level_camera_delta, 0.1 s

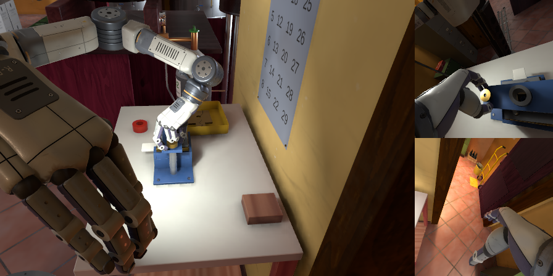R -101 200 177, 0 100 0, 92 0 -38, 96, tips 15 -12 123, 21 106 124, 4 106 125, -13 107 122, -28 104 102. L -86 475 680, 0 100 1, 84 -1 54, 38, tips 16 -21 124, 24 -73 125, 7 -73 126, -10 -42 58, -22 -40 53. Base. Camera 598, 2 56 83, 100 -3 0

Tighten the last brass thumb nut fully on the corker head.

R500500500 L500499500499437500501t499500500i499500500m500499500r500501505l501500504
